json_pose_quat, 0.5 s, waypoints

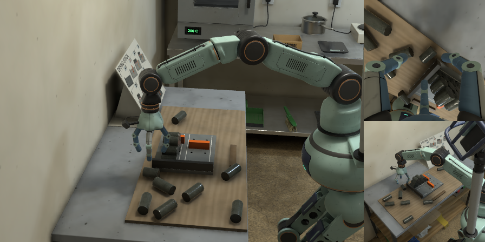R 624 211 120, -1 10 -100, 7 -99 -10, 79, tips 0 -47 146, 41 24 146, -42 24 146. Base. Camera 373 1714 993, 9 -89 -44, -99 -10 2
{"arm": {"position": [0.624, 0.211, 0.120], "rotation": [0.048, -0.998, -0.037, 0.005], "gripper": 0.079, "thumb": [0.000, -0.047, 0.146], "index": [0.041, 0.024, 0.146], "middle": [-0.042, 0.024, 0.146]}, "base": [0.000, 0.000, 0.000]}

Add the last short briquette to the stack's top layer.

{"arm": {"position": [0.625, 0.223, 0.070], "rotation": [0.048, -0.995, 0.087, -0.003], "gripper": 0.080, "thumb": [0.000, -0.047, 0.147], "index": [0.041, 0.024, 0.147], "middle": [-0.041, 0.024, 0.147]}}
